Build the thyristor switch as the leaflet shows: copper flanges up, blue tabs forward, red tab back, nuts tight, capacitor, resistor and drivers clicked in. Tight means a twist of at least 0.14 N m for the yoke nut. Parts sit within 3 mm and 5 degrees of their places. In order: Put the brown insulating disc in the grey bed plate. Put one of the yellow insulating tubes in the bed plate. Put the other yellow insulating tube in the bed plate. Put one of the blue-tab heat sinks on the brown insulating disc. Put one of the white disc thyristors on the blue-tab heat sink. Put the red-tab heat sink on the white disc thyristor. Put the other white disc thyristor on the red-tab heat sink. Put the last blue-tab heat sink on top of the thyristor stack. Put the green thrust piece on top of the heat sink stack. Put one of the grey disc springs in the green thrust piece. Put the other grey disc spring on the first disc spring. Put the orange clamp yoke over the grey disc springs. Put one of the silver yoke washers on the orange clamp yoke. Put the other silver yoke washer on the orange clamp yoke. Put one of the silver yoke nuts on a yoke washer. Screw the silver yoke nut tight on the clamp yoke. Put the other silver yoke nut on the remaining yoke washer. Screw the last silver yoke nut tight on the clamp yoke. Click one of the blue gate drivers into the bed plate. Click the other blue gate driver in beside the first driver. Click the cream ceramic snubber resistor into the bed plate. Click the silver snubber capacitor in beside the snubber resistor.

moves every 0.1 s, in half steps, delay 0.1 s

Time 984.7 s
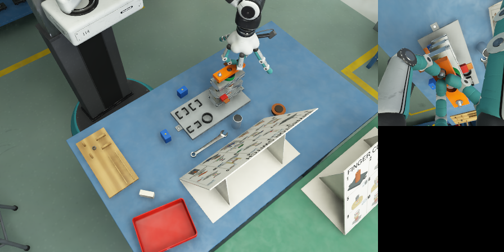C561 R543707433500600500439500421015t500484633i609465632m509513632r491513633l388463629e457599464

R497498500500400500500
R497496500500398500500
R496496499500398500500
R497498500500400500500
R497498500500400500500
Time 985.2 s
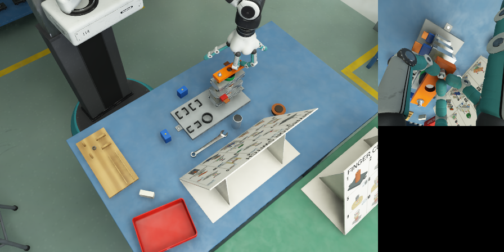C561 R543707433500600500540500408015t500484633i609465632m509513632r491513633l388463629e457599464

R497498500500398500500
R497498500500398500500
R497498500500400500500
R497498500500400500500
R497498500500400500500
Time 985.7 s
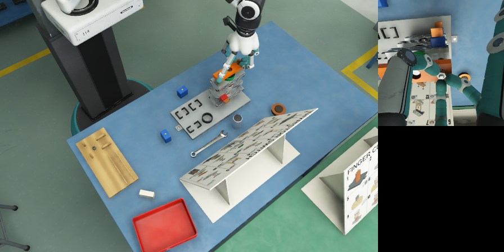C561 R543707433500600500598500481015t500484633i609465632m509513632r491513633l388463629e457599464

R497498500500402500500
R497496500500434500500
R497496500500474500500
hold
Rt500501500r501499500
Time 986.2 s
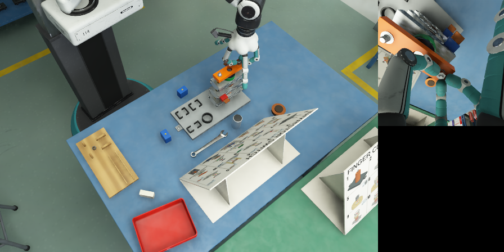C561 R543707433500600500592500539015t500484633i609465632m509513632r491513633l388463629e457599464

Rt500505500m498497501r503496500
Rt500505500
Rt500505500m497496501r503495500
Rt500500499m497495499r500499499
Rt500502498i503499497m499499498r501498498
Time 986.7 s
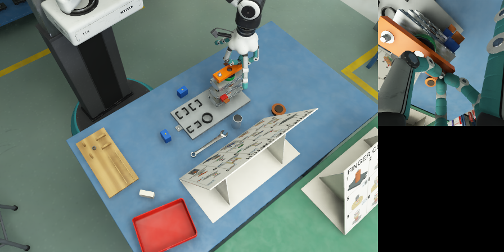C561 R543707433500600500592500539009t500488634i609465632m508510634r493511634l388463629e457599464

R497500500500504500500t500503497i501499499m499498497r502497497l503501503
R496500499500534500500i499500500m499499498r502498498l504502504
R496500499501572498500i499500501l505502504
R497500500500592500500l506502505
R497500500500598500500l506502504
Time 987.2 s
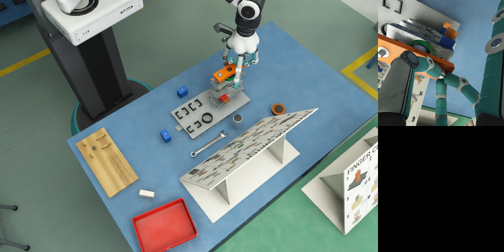C561 R543707433500600500600500503009t500488633i607465635m508510633r493511633l392465633e457599464

R497500500500598500500t500502499i500500499r501497498l504501503
R496500499500598500500
R496500499500596500500i499500500l502500502
R496500499500596500500i496501503m498500499
R496500499500598500500
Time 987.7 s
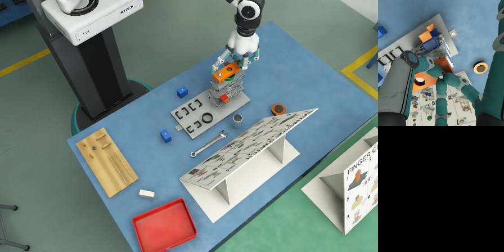C561 R543707433500600500555500416009t500488633i606465635m508510633r493511633l397466637e457599464

R496500499500598500500
R496498499500596500500
R496498499498596499500
R497500500498598499500
R497500500500598500500
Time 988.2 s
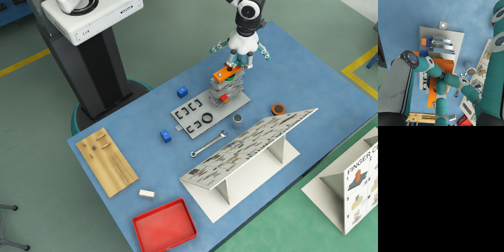C561 R543707433500600500465500406009t500488633i602466637m508510632r493510633l398466638e457599464

R497500500500596500500
R496500499500596500500
R496500499500598500500
R496500499500594500500
R496500499500564500500
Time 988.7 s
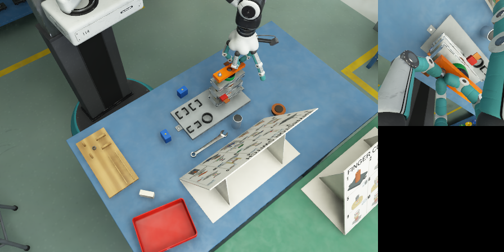C561 R543707433500600500407500463009t500488633i602466637m508510632r493510633l398466638e457599464

Rr500498499
R496500499500504500500t500501500m499500500r500499500
Rt500499500m501500500r500501500
Rm501501500r500501500
Rt500499500r499501500
R497498500t500498500m501502500r499501500
R497498500t500497500m502503500r498502500
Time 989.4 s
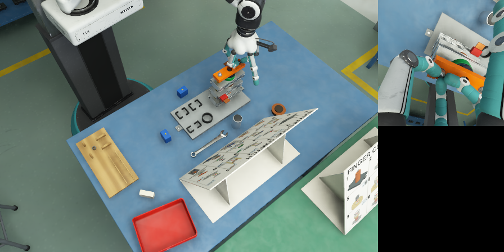C561 R543707433499600500402500482011t500486633i602466637m508511632r492511633l398466638e457599464

Rt500497500m501502500
Ri502499498r499502500l498499498
Ri506498495l494498495
Ri508498494l492498493
Ri507498495l492498494
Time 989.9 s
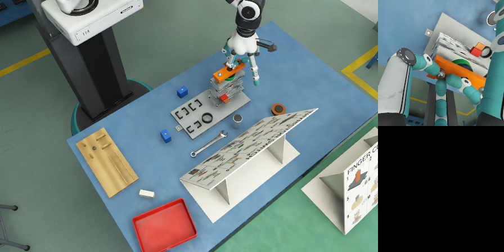C561 R543707433499600500402499482016t500483633i607465634m509513632r491513633l394465634e457599464

Ri505499496l494499495
R497498500498498499500
R497498500498466499500i501500499
R497500500500424500500i503499497l498499498
R497500500500402500500l498499498
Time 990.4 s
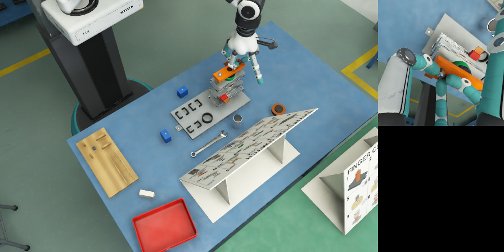C561 R543708433500600500411500455016t500483633i610464632m509513632r491513633l391465633e457599464

R497500500501398498500
R497498500501398498500l496499496
R496496499500400500500l496499496
R497496500500400500500
R497498500500398500500
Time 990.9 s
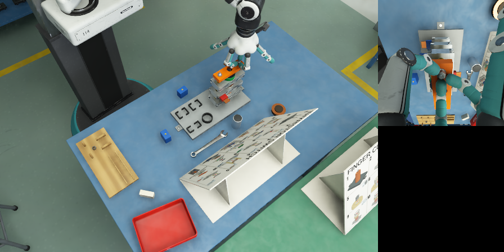C561 R543708433500600500487500401016t500483633i612464630m509513632r491513633l390465632e457599464

R497498500500398500500
R497498500500400500500
R497498500500400500500
R497498500500398500500
R497498500500398500500
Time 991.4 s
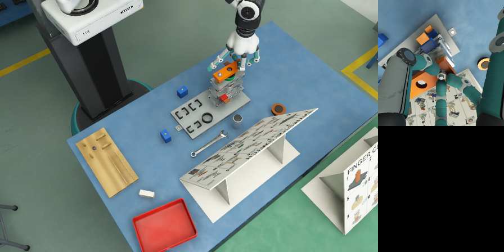C561 R543708433500600500575500434016t500483633i612464630m509513632r491513633l390465632e457599464

R497498500500400500500
R497498500500400500500
R497498500500398500500
R497496500500398500500
R497496500500400500500
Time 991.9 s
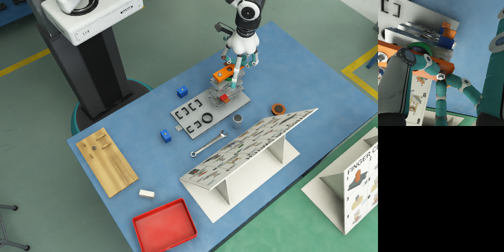C561 R543708433500600500597500524016t500483633i612464630m509513632r491513633l390465632e457599464

R497498500500400500500
R497498500500398500500
R497498500500398500500
R496498499501398498500
R496498499501400498500
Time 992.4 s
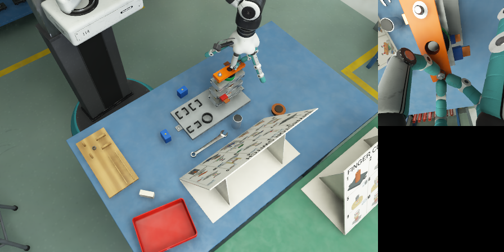C561 R543708433500600500534500594016t500483633i612464630m509513632r491513633l390465632e457599464

R497496500498430499500
R497496500498472499500
R497498500
hold
Rt500501500i501500499r500499500l497499497
R497498500500500500500t500504500m498497500r502496500
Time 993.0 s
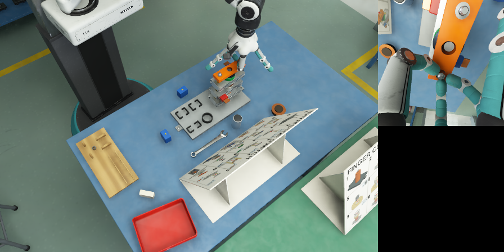C561 R543708433500600500504500600016t500483633i612464630m509513632r491513633l390465632e457599464

Rt500505500m497496500r503496500
Rt500505500r503496500
Rt500500499m497496500r500500499
Rt500505496m498497497r503496496l498499498
R497498500t500511491i499500501m494492492r506491492l501500500
Rt500516487i496501503m492489488r509488489l504501503
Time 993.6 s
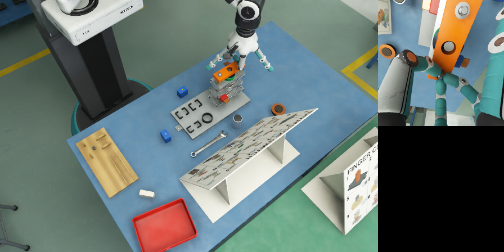C561 R543708433500600500504500600008t500487633i610464632m507509632r493510632l390465632e457599464

Rt500515488i493502505m492490490r508489490l506502505
Ri493502505m492489489r508488489l505501504
Rt500515487i494502505l503501502
Ri494502504r509488489
Ri494502504m492488488r509487489l501501501
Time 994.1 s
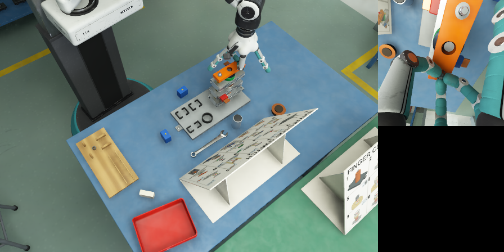C561 R543708433500600500504500600008t500488633i602467639m507510632r493510632l400467639e457599464

R497498500500520500500t500516486r509487488l503501502
R497498500500548500500i495502503m491488487l504501502
R497498500500564500500i494502503l502500501
R497498500500566500500l502501501
R497498500500554500500i496501502l504501502
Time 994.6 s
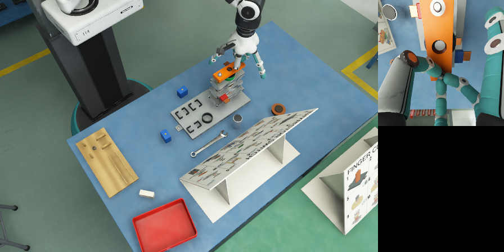C561 R543708433500600500545500589008t500488633i593470643m507509632r493510632l402468641e457599464

R497498500500536500500i496501502l504501502
R497498500500524500500
R497498500500522500500m490488487l503501502
R497498500501522498500
R497498500501522498500
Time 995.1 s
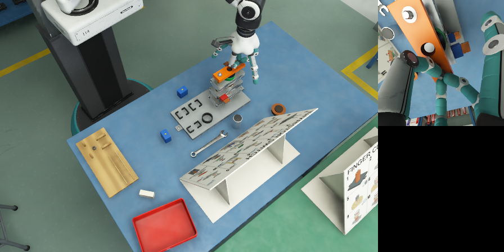C561 R543708433500600500568500574008t500488633i589471645m507509632r493510632l407470644e457599464

R497498500500534500500
R497498500500554500500
R497498500500552500500r508486488l499500499
R497498500500534500500
R497498500500524500500
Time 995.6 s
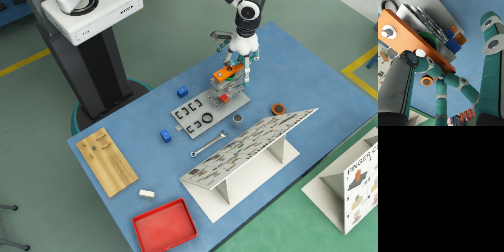C561 R543708433500600500589500545008t500488633i589471645m508509632r494511632l408470644e457599464

R496498499500522500500l502501500
R496498499500522500500
R497498500500522500500m489489487l503501501
R497498500500536500500
R497498500501554498500
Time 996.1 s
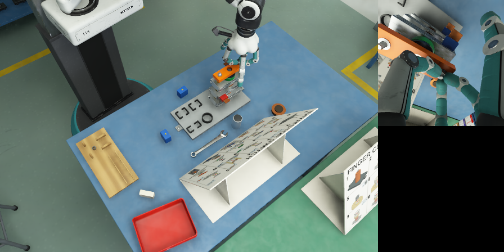C561 R543708433500600500598500519008t500488633i589471645m508509632r494511633l411471645e457599464

R497498500501564498500
R497498500500566500500
R497498500500548500500
Rm488489486r506485488
hold
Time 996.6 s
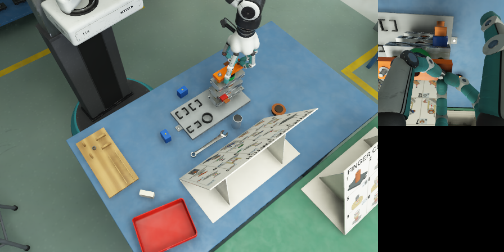C561 R543708433500600500597500474008t500488633i589471645m508509633r494511633l411471645e457599464

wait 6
Rt500511491m491493492r504490493
Rt500503498m498498498r501497498
Rt500499500m500501500r500501500
Rm501501500
Rt500498500m501501500r499501500
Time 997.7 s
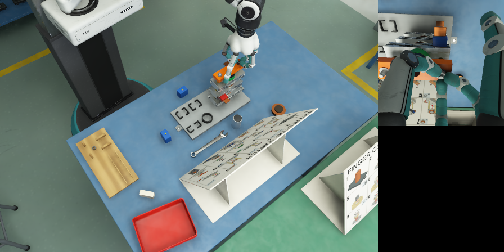C561 R543708433500600500597500474011t500486633i589471645m509510633r494512633l411471645e457599464

Rm501501500r499501500
Rt500497500i502500499m502503500r498502500l498499499
Rr498502500
Ri505498497m501502500l495498497
Ri513496493m500501500r499500500l488496493
Ri513496492m499501500l487496492
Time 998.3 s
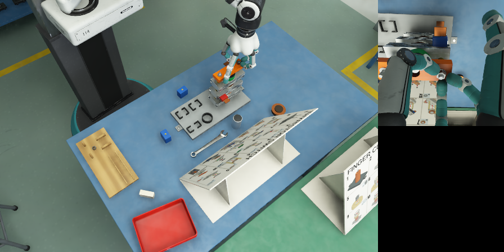C561 R543708433500600500597500474017t500483633i595469642m511512633r492514633l406469642e457599464

Ri513496491r499499500l484495490
Rl488496491
Ri506498495
Ri506498495l497499497
R497496500500510500500i506498495l498499498
